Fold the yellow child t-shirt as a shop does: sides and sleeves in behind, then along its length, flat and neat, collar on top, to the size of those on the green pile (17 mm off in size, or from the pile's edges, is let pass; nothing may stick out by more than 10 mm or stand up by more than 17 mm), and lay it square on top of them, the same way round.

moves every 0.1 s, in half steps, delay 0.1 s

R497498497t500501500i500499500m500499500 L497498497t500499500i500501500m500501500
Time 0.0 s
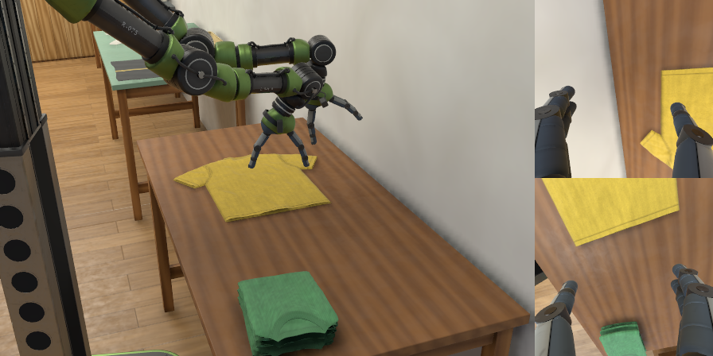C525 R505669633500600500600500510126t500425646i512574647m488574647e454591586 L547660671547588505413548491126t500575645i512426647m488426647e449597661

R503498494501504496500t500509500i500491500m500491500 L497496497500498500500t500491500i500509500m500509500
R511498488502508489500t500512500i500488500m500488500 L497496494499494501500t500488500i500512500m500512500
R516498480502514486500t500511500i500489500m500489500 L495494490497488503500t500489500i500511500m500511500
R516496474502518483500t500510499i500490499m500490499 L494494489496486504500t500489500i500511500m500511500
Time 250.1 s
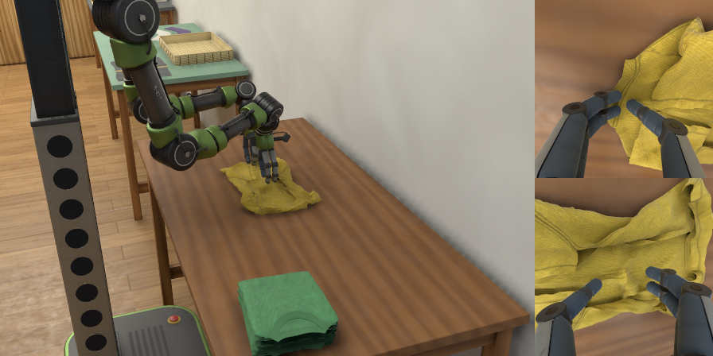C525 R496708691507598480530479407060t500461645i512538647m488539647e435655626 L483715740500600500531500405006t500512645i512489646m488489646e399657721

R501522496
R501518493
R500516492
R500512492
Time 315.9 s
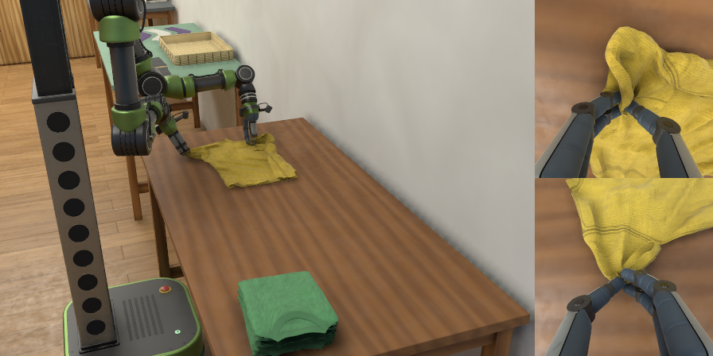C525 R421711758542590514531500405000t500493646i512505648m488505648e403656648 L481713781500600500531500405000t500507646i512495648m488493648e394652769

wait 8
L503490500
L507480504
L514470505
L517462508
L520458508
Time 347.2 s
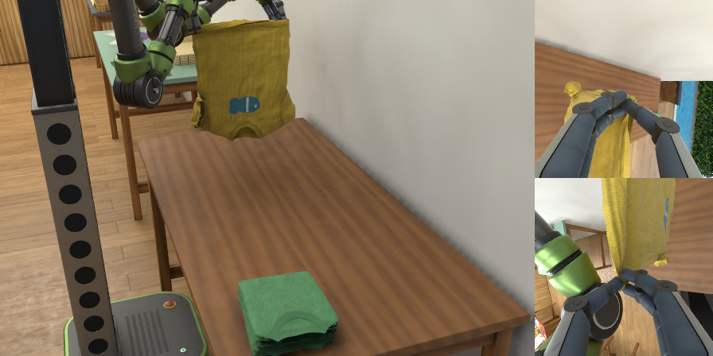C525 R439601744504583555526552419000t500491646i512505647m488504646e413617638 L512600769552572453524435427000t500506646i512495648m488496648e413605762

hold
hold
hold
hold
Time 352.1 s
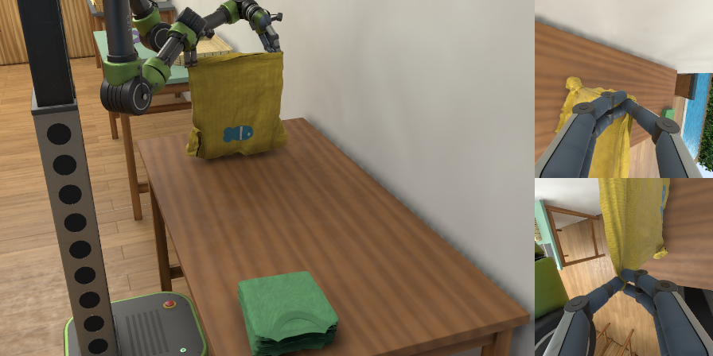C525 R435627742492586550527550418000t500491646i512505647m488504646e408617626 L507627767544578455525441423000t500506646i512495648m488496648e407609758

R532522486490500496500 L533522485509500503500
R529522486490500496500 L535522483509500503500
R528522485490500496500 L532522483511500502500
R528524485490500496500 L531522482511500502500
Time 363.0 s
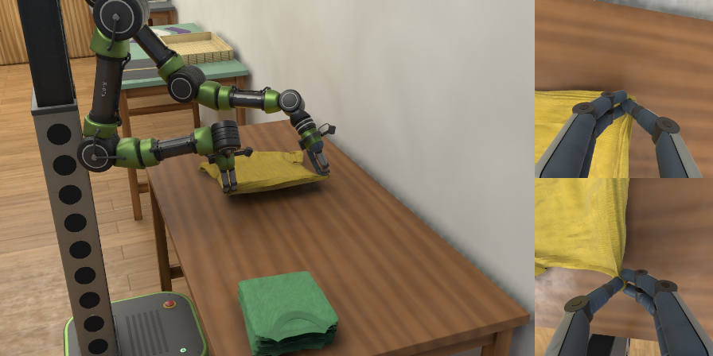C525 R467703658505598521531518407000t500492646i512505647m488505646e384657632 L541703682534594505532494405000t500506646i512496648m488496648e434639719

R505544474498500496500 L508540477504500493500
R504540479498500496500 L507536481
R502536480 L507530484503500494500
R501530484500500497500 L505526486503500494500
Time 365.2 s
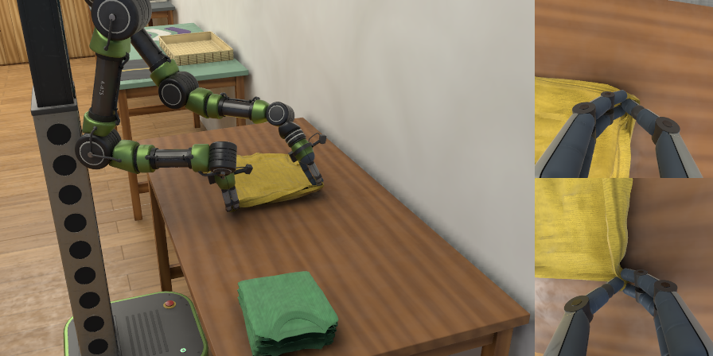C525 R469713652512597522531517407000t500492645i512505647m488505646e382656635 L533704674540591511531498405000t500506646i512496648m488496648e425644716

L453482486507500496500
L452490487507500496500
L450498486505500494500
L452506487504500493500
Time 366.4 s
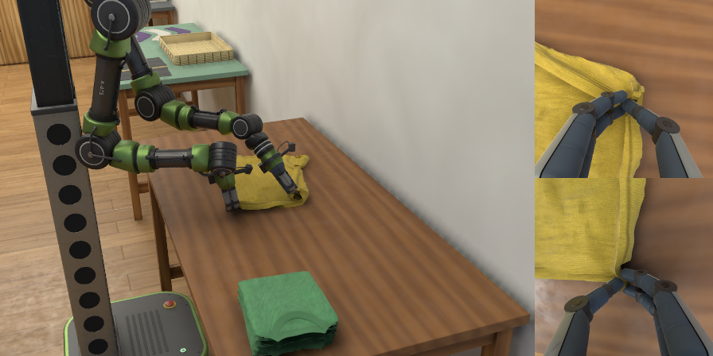C525 R469713653512597522531518407000t500492645i512505647m488505646e382656635 L513709668548586516531500405000t500506646i512496648m488496648e406654718

L476518494501500496500
L483514495
hold
hold
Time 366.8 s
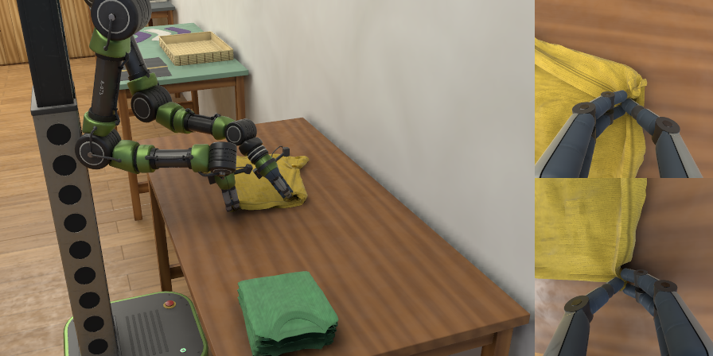C525 R469713653512597523531518407000t500492645i512505647m488505646e382656635 L510712667550585517531501405000t500506646i512496648m488496648e404655719

hold
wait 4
L499498501t500487493i500511494m500511494
L501496501t500498497i500500497m500500497
L503496503t500512499i500488499m500488499
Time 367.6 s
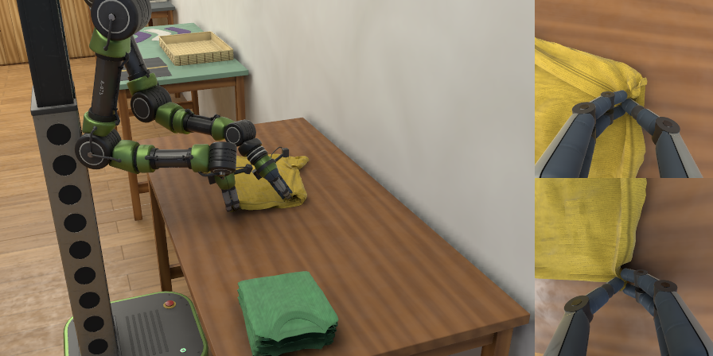C525 R469713653512597523531518407000t500492645i512505647m488505646e382656635 L510712667550585517531500405000t500506646i512496648m488496648e404655719

L506496503t500516500i500484499m500483499
L504496504499500499500t500518501i500483500m500483500
L503496503t500509500i500490500m500490500
L500490500t500503500i500496500m500496500
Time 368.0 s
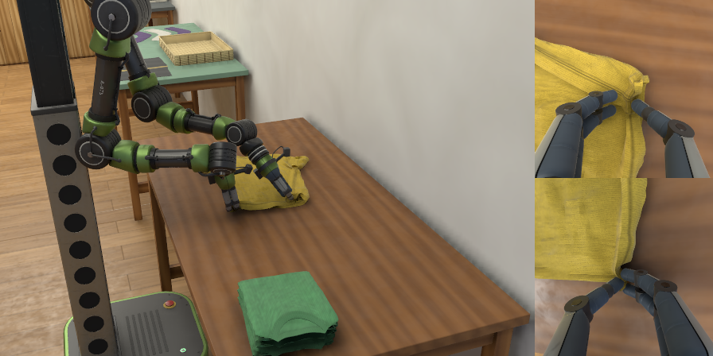C525 R469713653512597523531518407000t500492645i512505647m488505646e382656635 L511711667550585516531500405024t500521645i512481646m488480646e404654719

L496482499499500501500
L493474496499500504500
L490468496
L490466499499500507500
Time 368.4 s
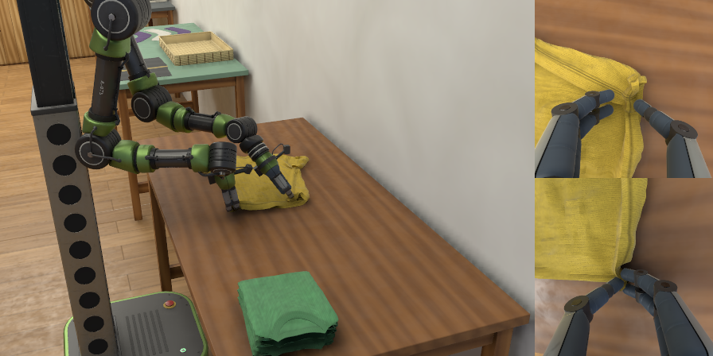C525 R469713653512597523531518407000t500492645i512505647m488505646e382656635 L511708666549586516531500405027t500522645i512479646m488478646e404655719

L489464503499500507500
R503494503 L492462509497500509500
R510488507500500503500 L495460517496500507500
R519482509 L499458530497500509500
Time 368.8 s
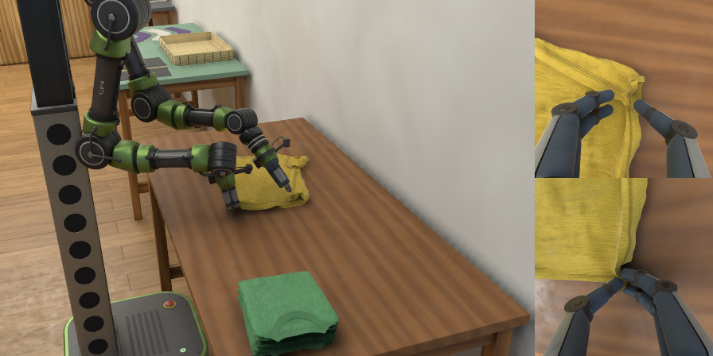C525 R469712653512597523531518407000t500492645i512505647m488505646e382656635 L510703667546588515531500405027t500522645i512479646m488478646e404655719

R523478511500500506500 L503458544497500509500
R526474511500500506500 L509460561498500511500
R529472510500500508500 L512462575496500513500
R533472512500500508500 L515464589496500513500
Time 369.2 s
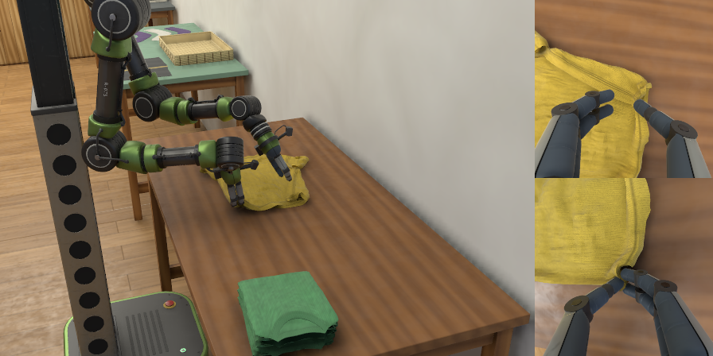C525 R473709654509597523531519407000t500492645i512505647m488505646e387658634 L510697674541590513531500405027t500522645i512479646m488478646e405655721

R536472514502500510500 L520468598496500513500
R540472516502498510500 L523472610496500513500
R541474514500498511500 L523478615496500513500
R544478514499498513500 L523482618496500513500
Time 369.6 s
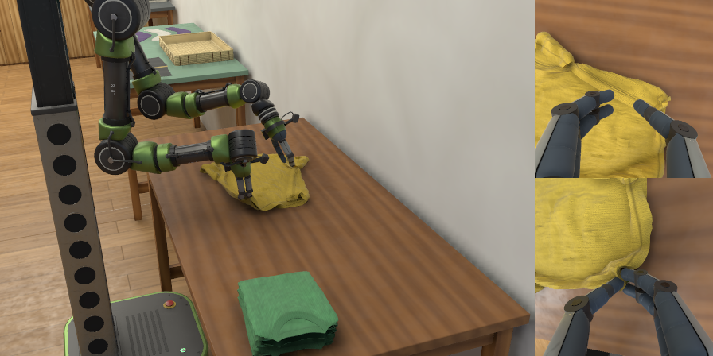C525 R479705656503597523530521407000t500492645i512505647m488505646e395659632 L514692690534593511531500405027t500522645i512479646m488478646e407654725

R546484516498498514500 L521488618496500513500
R546492516498496514500 L519496617496500513500
R544498517496496516500 L515502613496500513500
R544506517495496517500 L513506609496498513500
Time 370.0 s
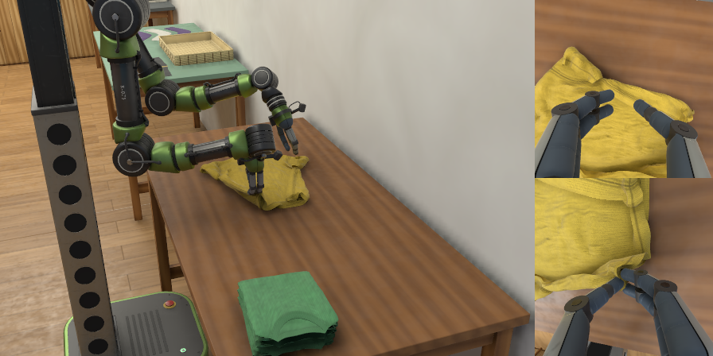C525 R487703659495597522530523407000t500492646i512505647m488505646e407660631 L517691709527596508531500405027t500522645i512479646m488478646e412653731

R543514516493496519500 L512510602498498511500
R540520516492496517500 L509514596498500511500
R539522514492494517500 L507516592497500509500
R534524513492494517500 L507516586497500509500
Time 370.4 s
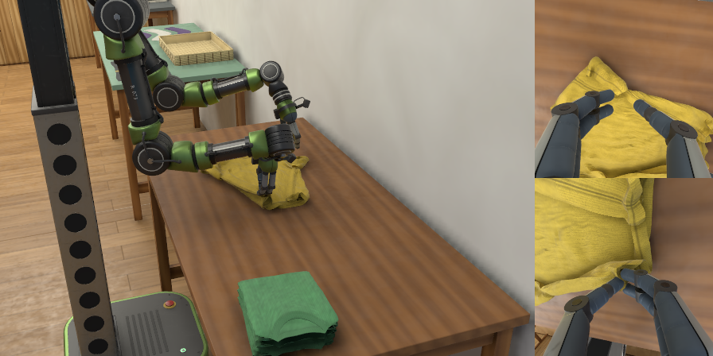C525 R494705661485597518530522407000t500492646i512505647m488505646e420660631 L519693726521598507531500405027t500522645i512479646m488478646e416652736

R533524512492494517500 L504518581497500509500
R529524510492496517500 L504516572499500507500
R526522508493496516500 L503516566499500507500
R523520508495498514500 L502514559
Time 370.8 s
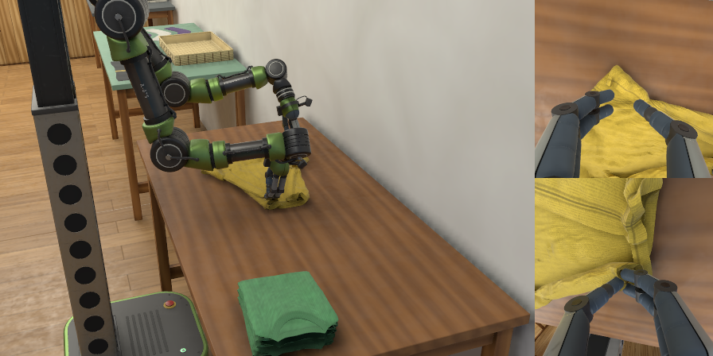C525 R499709663474596513530521407000t500492645i512505647m488505646e431658633 L520696738516599505531500405027t500522645i512479646m488478646e420650741

R519516507495498511500 L503512552499500504500
R511512505 L500508535499500504500
hold
hold
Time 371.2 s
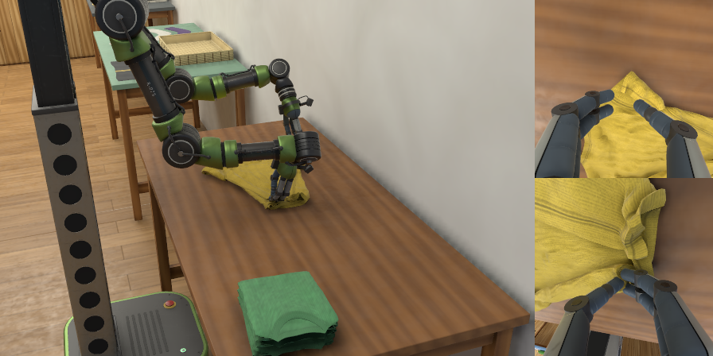C525 R502712664468594510530520407000t500492645i512504647m488505646e439656634 L521698746513599504531500405027t500522645i512479646m488478646e422648745

hold
hold
hold
R491496497
R484492493
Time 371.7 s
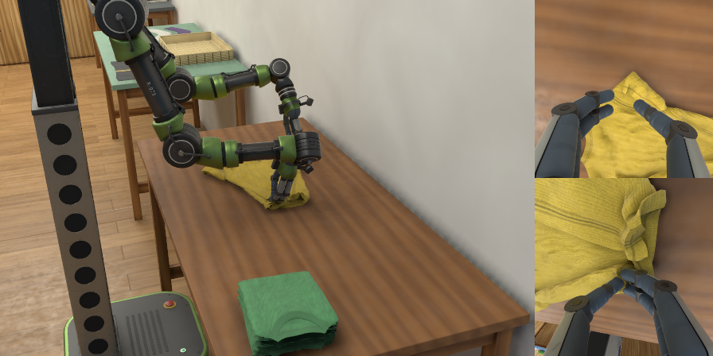C525 R502712664468594510530520407000t500492645i512504647m488505646e439656634 L521698747513599504531500405027t500522645i512479646m488478646e423647745

R478490491
R480492489
hold
hold
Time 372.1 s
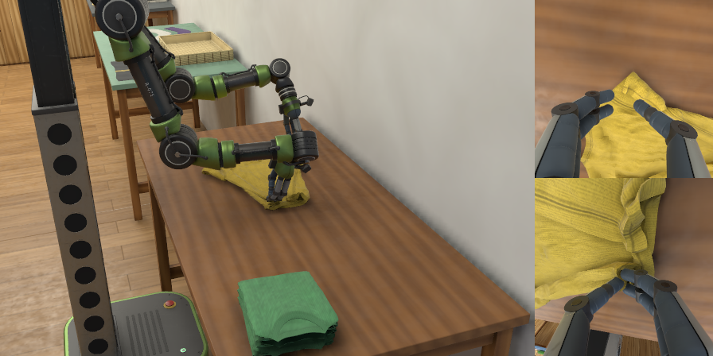C525 R499711663468594510530520407000t500492645i512504647m488505646e436657633 L521698747513599504531500405027t500522645i512479646m488478646e423647745

hold
R497498500
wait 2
Rt500512494i500492496m500492496
Rt500501497i500502498m500502498
Rt500489500i500514500m500514500
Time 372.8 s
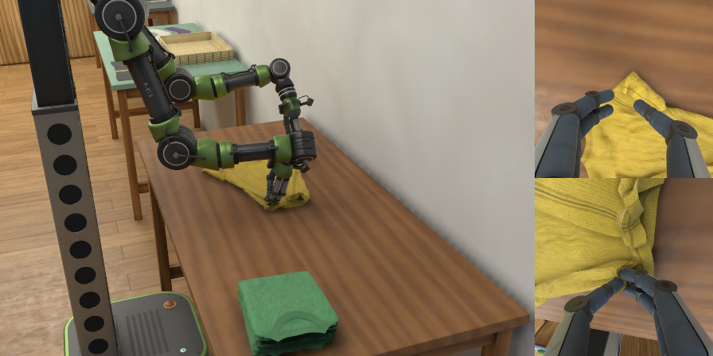C525 R499711662468594510530520407000t500492645i512504647m488505646e436657633 L521698747513599504531500405027t500522645i512479646m488478646e423647745

Rt500484500i500518500m500518500
Rt500484501i500518501m500518501
Rt500491501i500510501m500510501
Rt500497500i500504500m500504500
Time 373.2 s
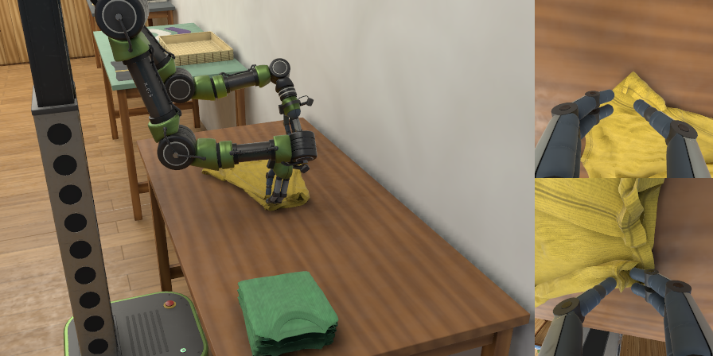C525 R499711662468594510530520407027t500477645i512521647m488522646e436657633 L521698747513599504531500405027t500522645i512479646m488478646e423647745

hold
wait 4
R501494499
R503488497501500496500
R505480494504502493500
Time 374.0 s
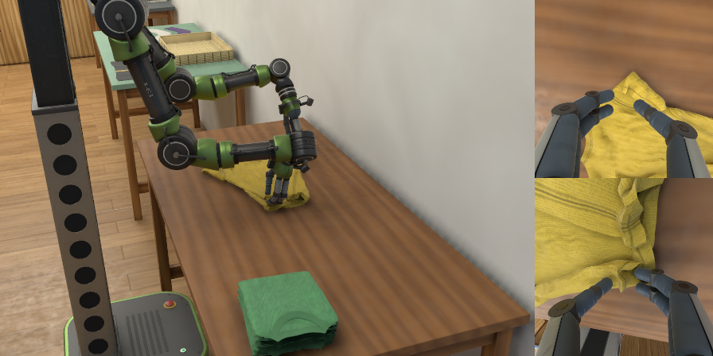C525 R499711662468594510530520407031t500476645i512523646m488523646e436657633 L521698747513599504531500405027t500522645i512479646m488478646e423647745

R505474494505502491500
R505470494507502490500
R506466497505502489500
R501464501507504487500
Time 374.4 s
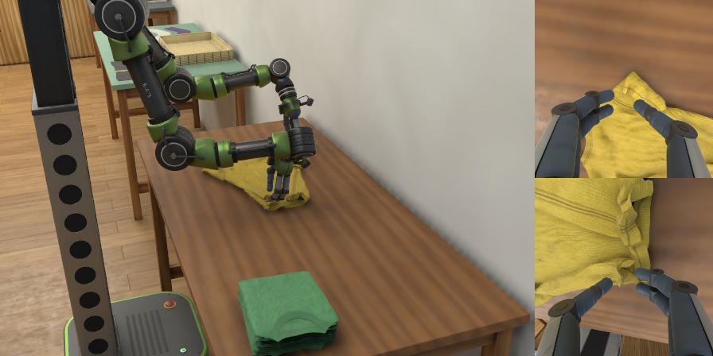C525 R500706662474596514530522407031t500476645i512523646m488523646e434658633 L521698747513599504531500405027t500522645i512479646m488478646e423647745

R497460509505504486500
R488458519504504484500
R477458533505504483500
R465458546504504481500
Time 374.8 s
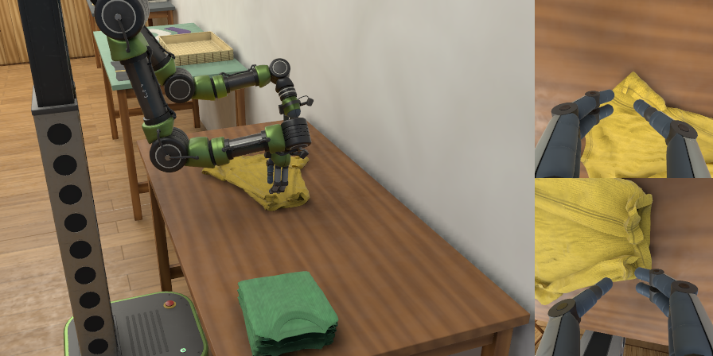C525 R500701663481597516530522407031t500476645i512523646m488523646e431658632 L521698747513599504531500405027t500522645i512479646m488478646e423647745

R454460561502504480500
R444460574499504480500
R433462586499504480500
R425466594499504480500
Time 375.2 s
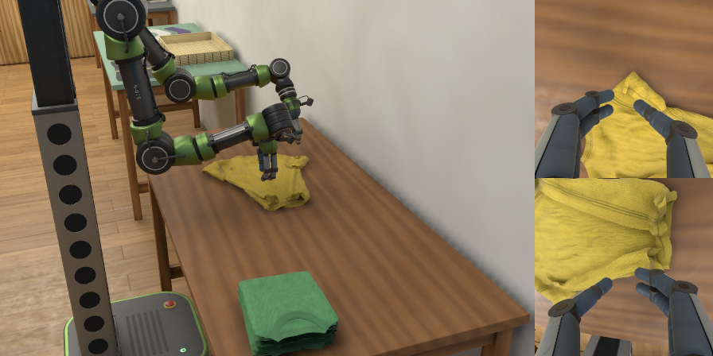C525 R493694673492598517530519407031t500476645i512523646m488523646e421660633 L521698747513599504531500405027t500522645i512479646m488478646e423647745

R418472599499504480500
R414478600498502482500
R412484599497502483500
R415490596497502486500
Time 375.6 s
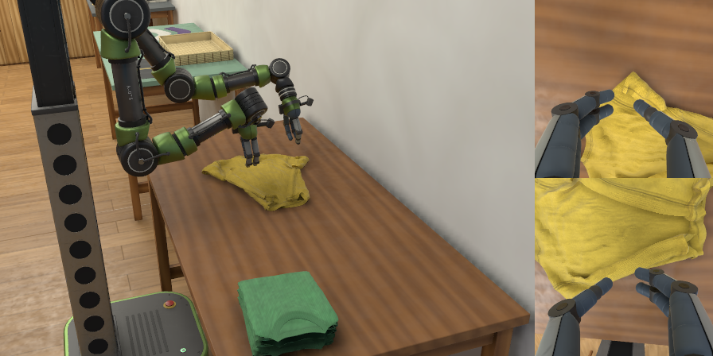C525 R481690689504599516530514406031t500476645i512523646m488523646e409661631 L521698747513599504531500405027t500522645i512479646m488478646e423647745

R418498590497500486500
R422504583497500489500
R423508576495500490500
R427512569496500493500
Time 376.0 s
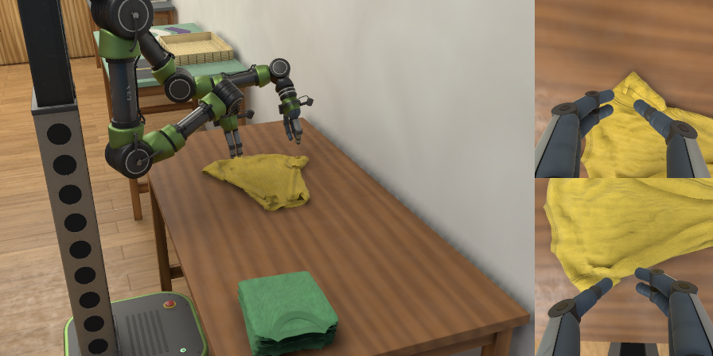C525 R468690704511599513531509405031t500476645i512523646m488523646e404660626 L521698747513599504531500405027t500522645i512479646m488478646e423647745

R431516564494500495500
R437518559496500496500
R441518554496500496500
R446518548496500496500
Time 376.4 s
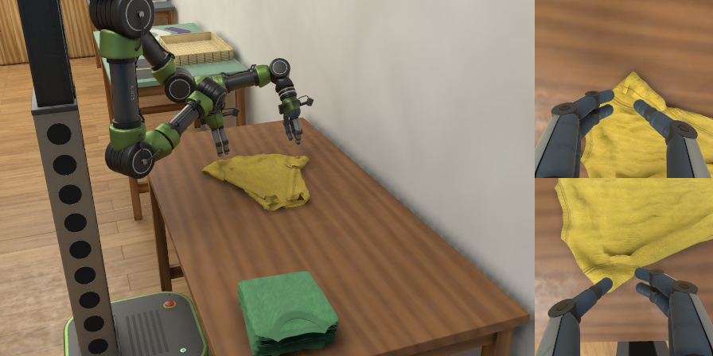C525 R456693715515599509531504405031t500476645i512523646m488523646e406660624 L521698747513599504531500405027t500522645i512479646m488478646e423647745

R450518544496500496500
R455516540494500497500
R459514535
R467512526
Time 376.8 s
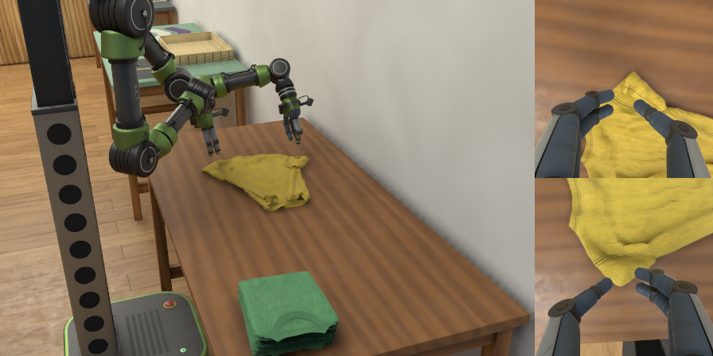C525 R448696722517598505531500405031t500476645i512523646m488523646e408660626 L521698747513599504531500405027t500522645i512479646m488478646e423647745

hold
R489504506500500500500
R496500502
hold
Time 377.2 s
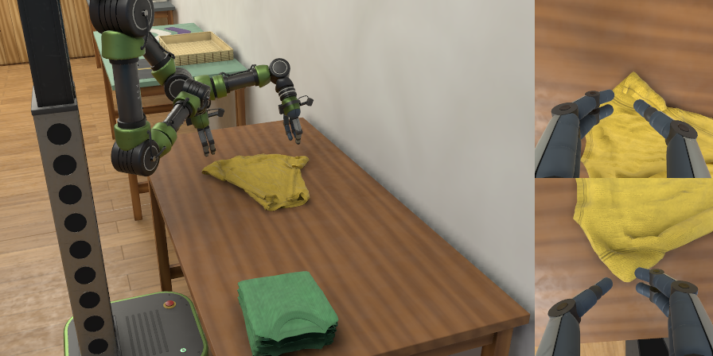C525 R446697724517598505531500405031t500476645i512523646m488523646e409660627 L521698747513599504531500405027t500522645i512479646m488478646e423647745

hold
R504502507499492501500m500501500 L492504500500508503500
R509508517497484506500t500503499i500497499m500498500 L483508503499516504500
R515514525495476509500t500501500i500499500 L476514505499524507500
R518520531493470510500t500504499i500497499m500497499 L473518505499530510500
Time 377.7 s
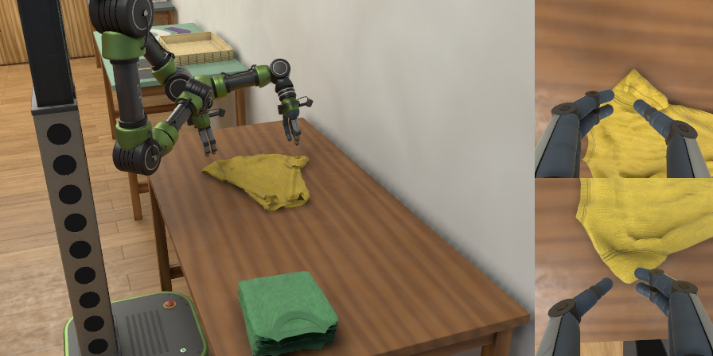C525 R447698726515599505535499406029t500477645i512522646m488523646e409661629 L519699747512599503526500404027t500522645i512479646m488478646e423647745

R521526533492464512500t500509497i500493498m500494498 L470522505499536513500
R519530532492460514500t500501500i500499500m500499500 L470526502499540513500
R519534529491458516500t500497501i500502501m500501501 L473530502498542514500
R515536525491458516500 L477532504499542513500
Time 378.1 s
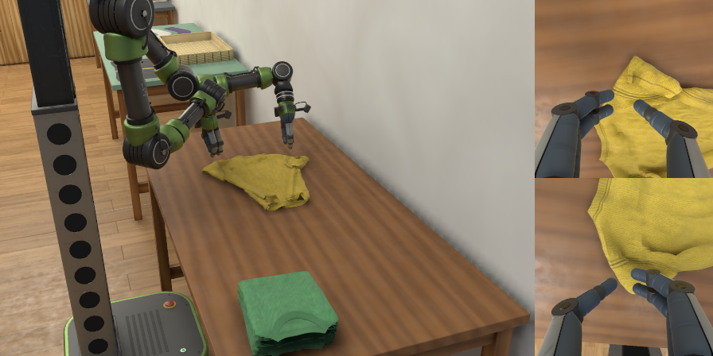C525 R450703732506600502556498417023t500480644i512519646m488520646e416660641 L514703748505600501504501400027t500522645i512479646m488478646e426645747

R512538519495466511500m500502501 L482536502499534510500
R508538515497476509500 L486536500500524506500
R505538510500484503500 L487536499500516503500
R502538507500490500500 L490534499501510501500
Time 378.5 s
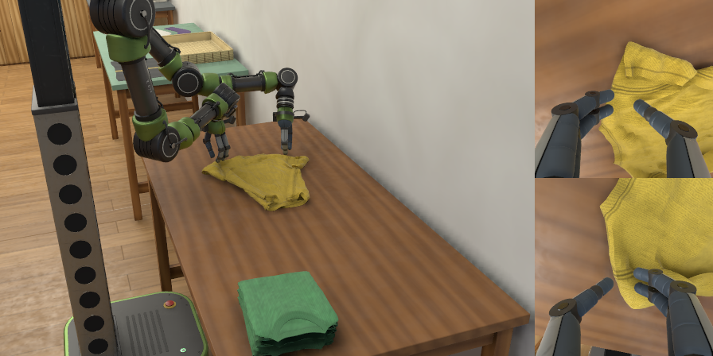C525 R452708734500600500568500427028t500477645i512522646m488522646e419659647 L512709748501600500488500401027t500522645i512479646m488478646e429643748

R500536503500492500500 L493532499500508500500
R500530503500494500500 L496528499500506500500
R500518500 L497518500
hold
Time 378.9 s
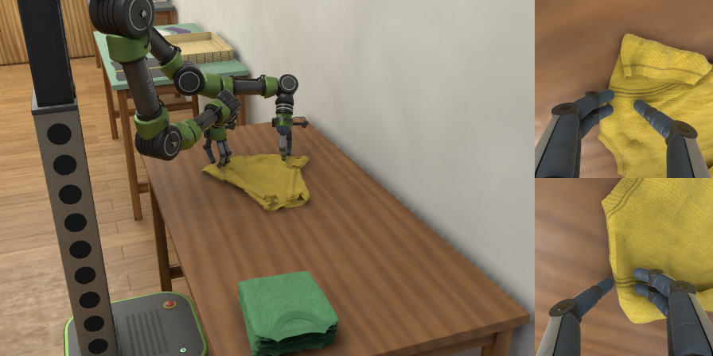C525 R452714735500600500571500430028t500477645i512522646m488522646e421658649 L511714748500600500484500401027t500522645i512479646m488478646e431642748

R499502499
hold
R499500499 L497498497
hold
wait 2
